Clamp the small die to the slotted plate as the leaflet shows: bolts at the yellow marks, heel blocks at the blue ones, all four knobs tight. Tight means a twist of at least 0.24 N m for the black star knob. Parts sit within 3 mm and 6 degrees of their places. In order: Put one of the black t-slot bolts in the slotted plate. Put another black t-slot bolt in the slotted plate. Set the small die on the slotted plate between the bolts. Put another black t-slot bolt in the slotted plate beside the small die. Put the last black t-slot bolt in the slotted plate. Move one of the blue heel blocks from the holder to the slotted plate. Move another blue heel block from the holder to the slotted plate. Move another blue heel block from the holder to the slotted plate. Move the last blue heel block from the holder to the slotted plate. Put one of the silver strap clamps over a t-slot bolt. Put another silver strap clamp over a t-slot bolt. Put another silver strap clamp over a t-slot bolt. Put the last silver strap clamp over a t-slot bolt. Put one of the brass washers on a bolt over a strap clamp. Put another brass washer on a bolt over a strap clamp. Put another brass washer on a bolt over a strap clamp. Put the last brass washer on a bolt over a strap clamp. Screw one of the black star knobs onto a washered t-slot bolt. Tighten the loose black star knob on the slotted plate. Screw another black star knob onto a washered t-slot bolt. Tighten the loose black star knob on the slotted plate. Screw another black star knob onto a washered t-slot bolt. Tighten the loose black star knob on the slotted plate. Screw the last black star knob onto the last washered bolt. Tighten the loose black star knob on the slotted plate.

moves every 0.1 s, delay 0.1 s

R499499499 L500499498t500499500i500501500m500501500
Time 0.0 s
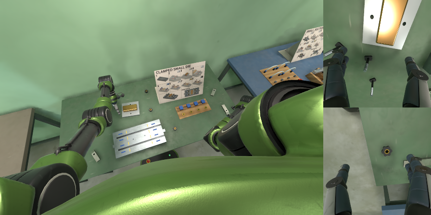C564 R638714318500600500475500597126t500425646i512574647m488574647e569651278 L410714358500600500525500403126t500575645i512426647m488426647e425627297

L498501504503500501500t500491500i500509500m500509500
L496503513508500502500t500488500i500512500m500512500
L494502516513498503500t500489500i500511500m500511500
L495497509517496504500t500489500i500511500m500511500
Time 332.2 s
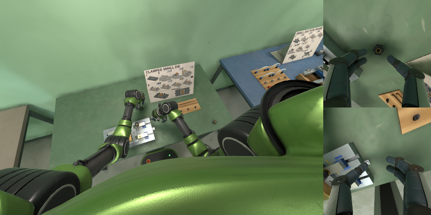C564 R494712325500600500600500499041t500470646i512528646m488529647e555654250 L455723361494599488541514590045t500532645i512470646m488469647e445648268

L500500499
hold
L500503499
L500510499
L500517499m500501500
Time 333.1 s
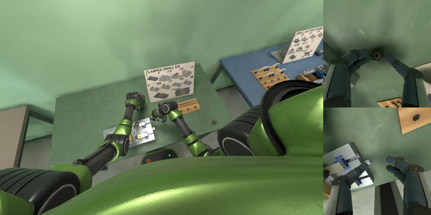C564 R494711325500600500600500499041t500470646i512528646m488529647e555654251 L455731362494599488541513590041t500530645i512472646m488471647e445647270

Lt500500501i500501500m500501500
L500502499t500496500i500503500m500503500
Lt500500501i500500501m500500501
Lt500496500i500503500m500503500
Lt500493498i500506499m500506499
Lt500491497i500507498m500508498
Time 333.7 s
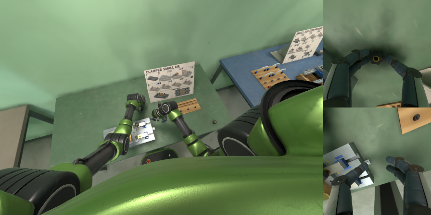C564 R494711325500600500600500499041t500470646i512528646m488529647e555654251 L455734361495599488541513590036t500527645i512474646m488474647e445646271

Lt500492498i500507499m500507499
Li500505499m500505499
hold
Lt500495499i500505499m500505499
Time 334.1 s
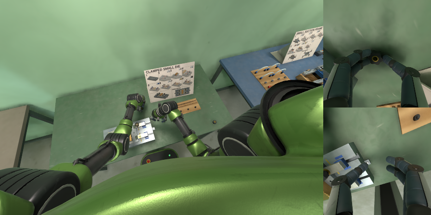C564 R494711325500600500600500499041t500470646i512528646m488529647e555654251 L455734361495599488541513590024t500521644i512479646m488479646e445646271

hold
Lt500494499
Li500505499
Lm500505499
Lt500494498i500506499
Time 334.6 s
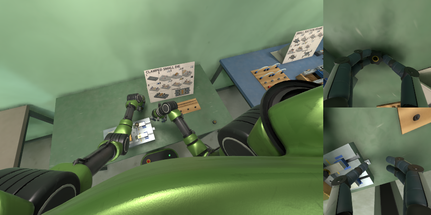C564 R494711325500600500600500499041t500470646i512528646m488529647e555654251 L455734361495599488541513590024t500520644i512479646m488480646e445646271

L500494499
L500485499
L494473500500498500500
L483463500500495500500
L469457500500491501500
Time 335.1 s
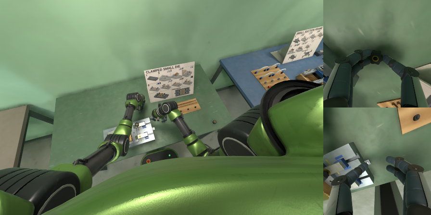C564 R494711325500600500600500499041t500470646i512528646m488529647e555654250 L454730361495599488540513591023t500520644i512480646m488480646e445647269

L456455500500486500500
L448457500500483500500
L443459501499480500500
L442461501499480500500
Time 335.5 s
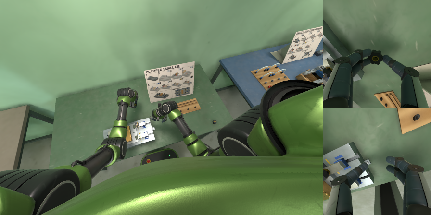C564 R494711325500600500600500499041t500470646i512528646m488529647e555654251 L441715362497599488526512596023t500520644i512480646m488480646e441649266

L441461501499480501500
L443463501500481501500
L446466500500483501500
L455475500500487500500
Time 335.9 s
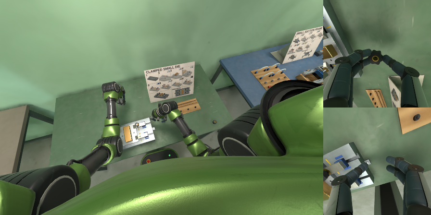C564 R494711325500600500600500499041t500470646i512528646m488529647e555654251 L420701363500599487503513599023t500520644i512480646m488480646e436648267

L466486500500491500500
L479496500500495501500
hold
L497500499500499501500
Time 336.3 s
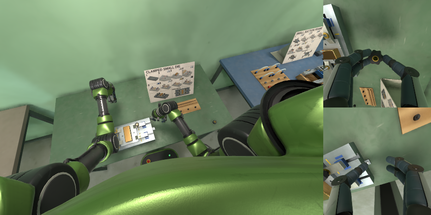C564 R494711325500600500600500499041t500470646i512528646m488529647e555654251 L407695363502599487489513599023t500520644i512480646m488480646e432646270

hold
L501499499
hold
hold
hold
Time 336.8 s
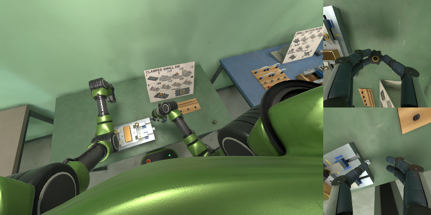C564 R494711325500600500600500499041t500470646i512528646m488529647e555654251 L406696363501599487488513598023t500520644i512480646m488480646e432646270

B493501500
B481502500
R501499497 B466503500
B454504500
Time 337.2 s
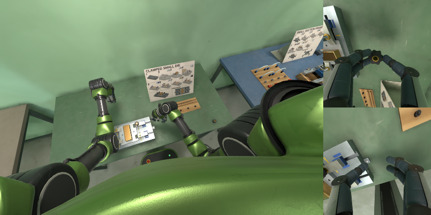C565 R494712323500600499600500499041t500470646i512528646m488529647e555654249 L407696361501599486488514598023t500520644i512480646m488480646e432646268

B445505500
B439506500
B437506500
B438506500
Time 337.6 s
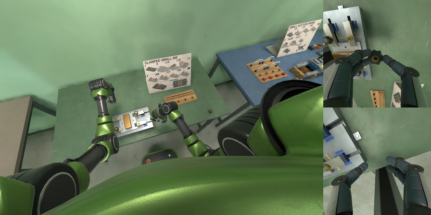C564 R494711325500600500600500499041t500470646i512528646m488529647e555654254 L406695363501599487488513599023t500520644i512480646m488480646e431647273

B443505500
B451505500
B462504501
B474502501
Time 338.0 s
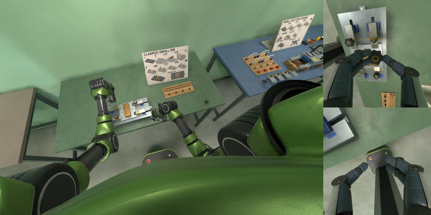C564 R494711326500600500600500499041t500470646i512528646m488529647e554654254 L406695364501599487488513599023t500520644i512480646m488480646e431646274

B487501500
hold
hold
hold
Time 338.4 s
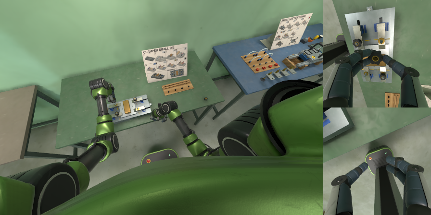C564 R494711326500600500600500499041t500470646i512528646m488529647e555654252 L406695364501599487488513599023t500520644i512480646m488480646e431646271

hold
hold
hold
hold
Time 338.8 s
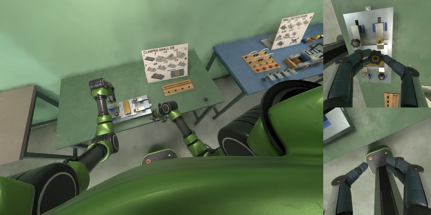C564 R494712325500600500600500499041t500470646i512528646m488529647e555654250 L406696363501599487488513598023t500520644i512480646m488480646e432646269

hold
hold
hold
hold
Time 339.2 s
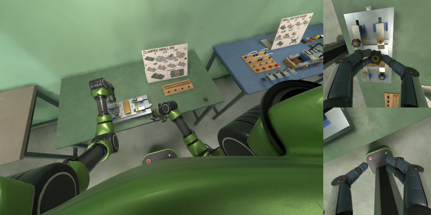C564 R494712325500600500600500499041t500470646i512528646m488529647e555654251 L406696363501599487488513598023t500520644i512480646m488480646e432646270

L501511498
L501523498
L501533498
L501532499
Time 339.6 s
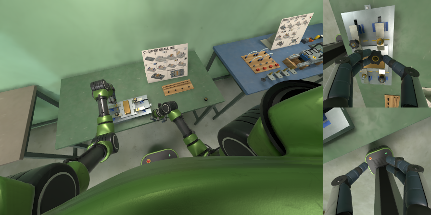C564 R494711325500600500600500499041t500470646i512528646m488529647e555654251 L406701363501599487488513598023t500520644i512480646m488480646e432646270

L501522499
hold
hold
hold
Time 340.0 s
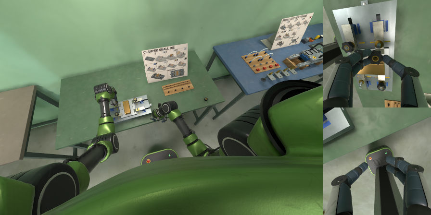C564 R494712325500600500600500499041t500470646i512528646m488529647e555654250 L406708363501599487488513598023t500520644i512480646m488480646e432646269

hold
hold
hold
L497500500500500499500
L493501500
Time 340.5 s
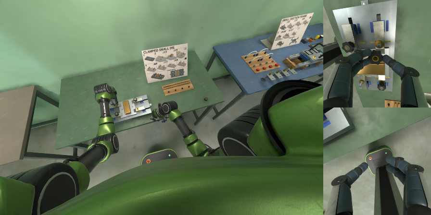C564 R494712325500600500600500499041t500470646i512528646m488529647e555654251 L406708363501599487488513598023t500520644i512480646m488480646e432646270

L490501499
L490502499
L492502499
L494502499
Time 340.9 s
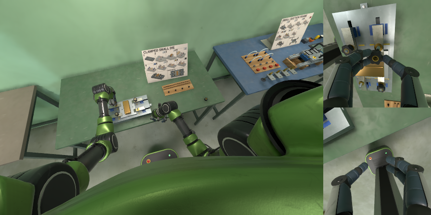C564 R494712325500600500600500499041t500470646i512528646m488528647e555654251 L404709363502599487489513598023t500520644i512480646m488480646e431646270

L497503499
L499504499
L501506499
L501507499
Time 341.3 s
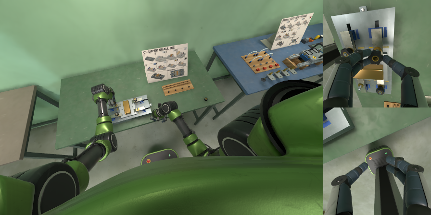C564 R494712325500600500600500499041t500470646i512528646m488529647e555654251 L402710363502599487489513598023t500520644i512480646m488480646e430646271

L501508499
L501508499
L501509499
L501509499
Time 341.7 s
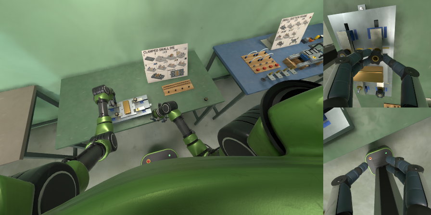C564 R494712325500600500600500499041t500470646i512528646m488529647e555654251 L402713363502599487489513598023t500520644i512480646m488480646e430645271

hold
L500502499
hold
hold
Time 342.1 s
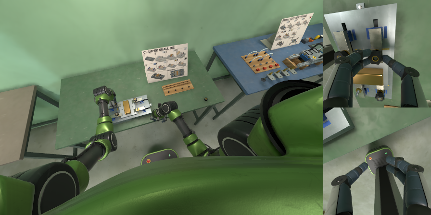C564 R494712325500600500600500499041t500470646i512528646m488529647e555654251 L402715363502599487489513598023t500520644i512480646m488480646e430645272

L501500499500513500500
L501500498500528500500
L502500497500546500500
L503500497500558500500
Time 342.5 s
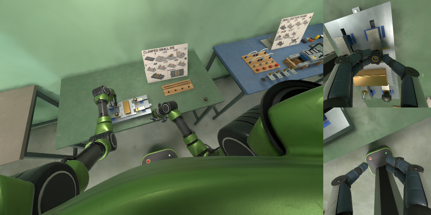C564 R494712325500600500600500499041t500470646i512528646m488529647e555654251 L402715363499599487508514599023t500520644i512480646m488480646e429645272

L503500497500566500500
L502500497501569499500
L502500497501569499500
L502499497500569499500
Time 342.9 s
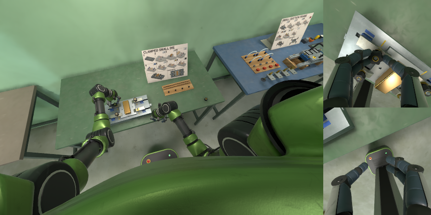C564 R494712325500600500600500499041t500470646i512528646m488529647e555654251 L403715362489599492576514564023t500520644i512480646m488480646e426643275

L501499496500569500500
L500499496499569500500
L500500496499569500500
L499499496499569500500
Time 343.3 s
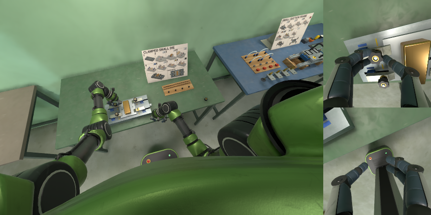C564 R494712325500600500600500499041t500470646i512528646m488529647e555654251 L403715361486599503598514485023t500520644i512480646m488480646e423638282

L499499497499569499500
L498499497499569500500
L498499497500569500500
L498499498500569500500
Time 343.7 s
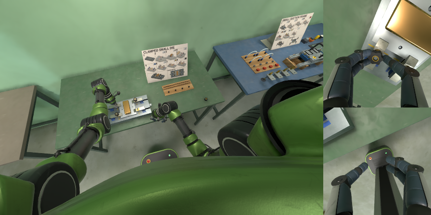C564 R494712325500600500600500499041t500470646i512528646m488529647e555654250 L402715361493599512554514417023t500520644i512480646m488480646e423633290

L498499499500569500500
L498500499500569501500
L498500500500569501500
L498499500500569501500i500507498
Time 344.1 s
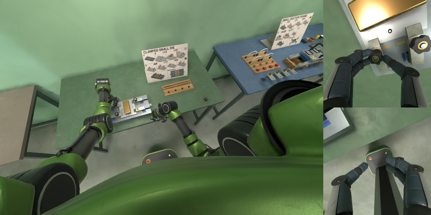C564 R494712325500600500600500499041t500470646i512528646m488529647e555654250 L401716361505599514474515405023t500520644i512480646m488480646e426633290

L498499501500569501500
L499500501500569501500
L500500501501569501500
L500499501501569501500
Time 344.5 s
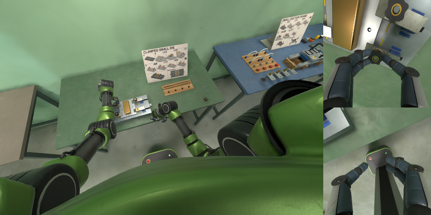C564 R494712325500600500600500499041t500470646i512528646m488529647e555654250 L401716362514599504407515466023t500520644i512480646m488480646e430639283

L501499501501569501500
L501499502501569501500
L501500502501569500500
L502500501501567500500
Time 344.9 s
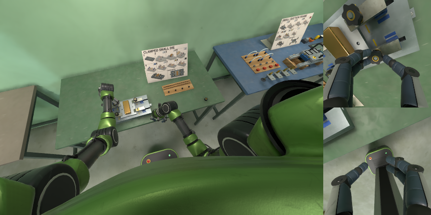C564 R494712325500600500600500499041t500470646i512528646m488529647e555654251 L401716362513599494409514538023t500520644i512480646m488480646e431643277

L502499501502558500500
L502499500502546500500
L500499500501528500500
L500499499501514500500
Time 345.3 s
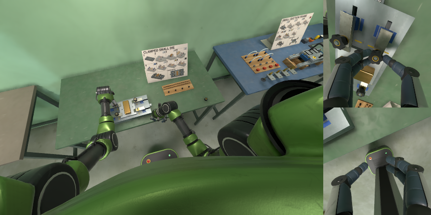C564 R494712325500600500600500499041t500470646i512528646m488529647e555654251 L402716363507599488452514587023t500520644i512480646m488480646e431645272

hold
hold
hold
hold
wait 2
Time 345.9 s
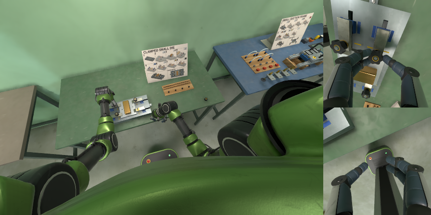C564 R494712325500600500600500499041t500470646i512528646m488529647e555654251 L402716363506599488458513590023t500520644i512480646m488480646e431645271

L501499499
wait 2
L500499497500499500500t500497500i500503499m500502500
L499500496500497500500t500499500i500501500m500501500
Lt500501500i500498500m500498500
L499500497500495500500t500503500i500497500m500497500
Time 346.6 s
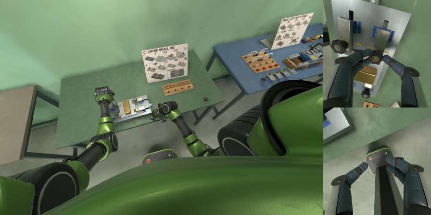C564 R494712325500600500600500499041t500470646i512528646m488529647e555654250 L401715362506599488457513589024t500521645i512480646m488480646e431646271

L499500498499485500500t500504500i500496500m500496500
L499500498499472500500i500496500m500496500
L500499498500455500500m500496500
L501499497500442500500t500502500i500497500
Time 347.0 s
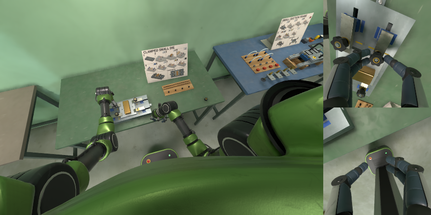C564 R494712325500600500600500499041t500470646i512528646m488529647e555654251 L401716362509599489443514581031t500525645i512476646m488476646e431645272

L501499496500434501500m500498500
L501498497500432501500t500502500
L501498498499431501500m500499500
L501499498499431500500t500501501
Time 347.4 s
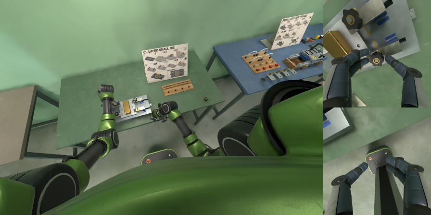C564 R494712325500600500600500499041t500470646i512528646m488529647e555654251 L401716361514599498403514521036t500527645i512473646m488474647e432644276

L502499498499431500500
L503499498499432500500
L503498498499432500500
L502498499499431500500
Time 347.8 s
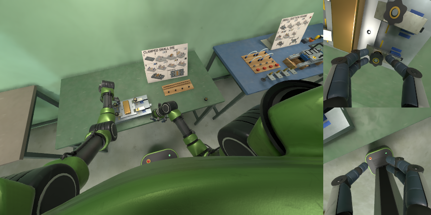C564 R494712325500600500600500499041t500470646i512528646m488529647e555654250 L402716360512599509420515442038t500528646i512473646m488473647e430638284

L502499499499431500500
L502499500499431499500
L503499500499432499500
L502498500500432499500
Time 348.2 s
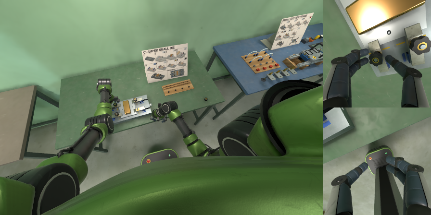C564 R494712325500600500600500499041t500470646i512528646m488529647e555654250 L403716361501599514491514401038t500528646i512473646m488473647e426633290

L502499500500431499500
L501498501500431499500
L500499501500431499500
L500499501500431499500
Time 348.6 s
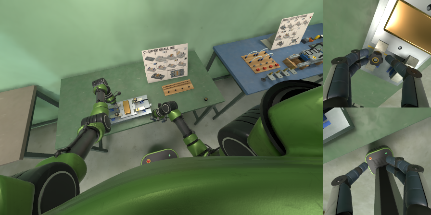C564 R494712325500600500600500499041t500470646i512528646m488529647e555654250 L403716361491599510567514427038t500528646i512473646m488473647e423632290

L500499501500431499500
L500499501500431499500
L499499501500432500500
L498499500500432500500
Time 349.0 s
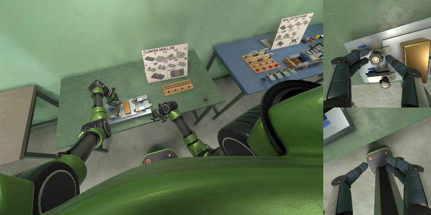C564 R494712325500600500600500499041t500470646i512528646m488529647e555654250 L403716362487599500599513502038t500528646i512473646m488473647e423637283

L498499500500431500500
L498500499501433500500
L499500499501442500500
L499499499501454501500t500495500i500504500m500504500
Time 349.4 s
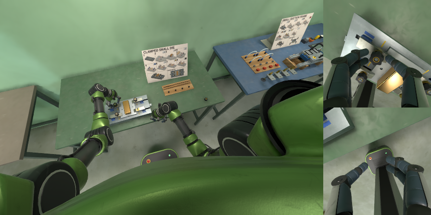C564 R494712325500600500600500499041t500470646i512528646m488529647e555654250 L402716362492599489565514575038t500528646i512473646m488473647e426642276

L500499500501473501500t500494500i500505500m500505500
hold
L501500499500498500500t500494500i500505500m500505500
L501499499500501500500t500494500i500505500m500505500
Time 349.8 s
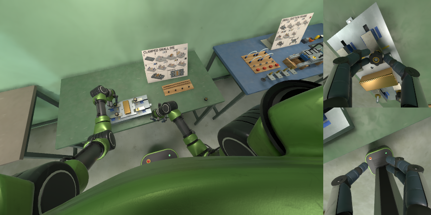C564 R494712325500600500600500499041t500470646i512528646m488529647e555654251 L402716363497599487529513595029t500523646i512477646m488477647e428645272

L501499499500502500500t500494500m500505500
Lt500500499i500505500m500500499
L501499498500502500500t500498499i500501500m500502499
L500499498500504500500t500494498i500502499m500504499
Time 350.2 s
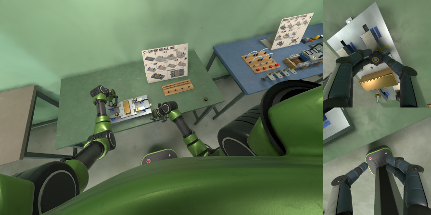C564 R494712325500600500600500499041t500470646i512528646m488529647e555654251 L402716362496599487530513594023t500520646i512481647m488479647e428644272

L501499499500514500500t500490497i500503499m500507499
L501499499500527500500m500506499
L502499499500545500500i500504498
L503499498500558500500t500493498m500507498
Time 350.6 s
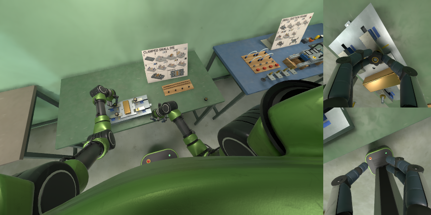C564 R494712325500600500600500499041t500470646i512528646m488529647e555654251 L402716362494599488544513589022t500519646i512481647m488479647e427644273

L503499498501566500500i500505499
L503499498501568500500t500492498i500505499m500508498
L502499498500569499500
L502499497500569499500t500490497i500506498m500509497
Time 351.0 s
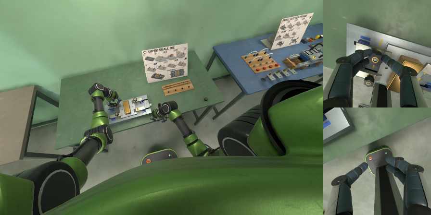C564 R494712325500600500600500499041t500470646i512528646m488529647e555654250 L402716362487599496593514535021t500519646i512481646m488479647e424640279

L502499497500568500500
L501499497500568500500t500491497
L501499497499568500500
L500499496499569500500
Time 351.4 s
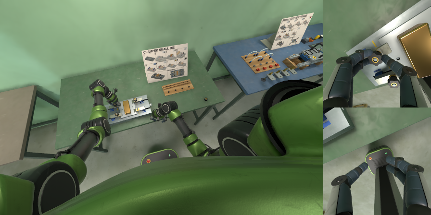C564 R494712325500600500600500499041t500470646i512528646m488529647e555654250 L403716361488599507588514455021t500518646i512482646m488479647e423635287

L500499497500569500500
L499499497500569500500
L499499498500569501500
L499499498500569501500
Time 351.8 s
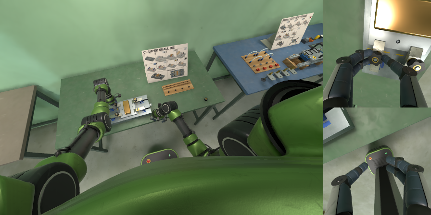C564 R494712325500600500600500499041t500470646i512528646m488529647e555654250 L403716361498599514525514404021t500518646i512482646m488479647e424632291

L499499498500569501500
L498499498500569501500
L498499499501569501500
L498499500501569501500
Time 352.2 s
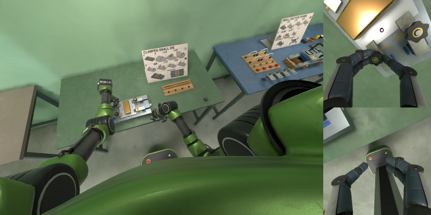C564 R494712325500600500600500499041t500470646i512528646m488529647e555654250 L402716360509599511445514418021t500518646i512482646m488479647e428635288

L499499501501569500500
L499499501501569500500
L499499502501569500500
L500499502502569500500
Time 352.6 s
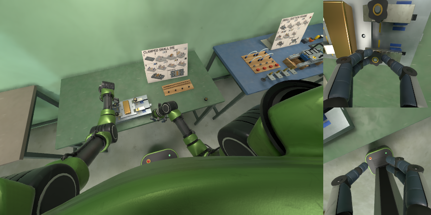C564 R494712325500600500600500499041t500470646i512528646m488529647e555654250 L402716361515599501402515486021t500518646i512482646m488479647e431641280

L500499502502569500500
L501499502503567500500
L501499502503558500500
L501499502502546500500
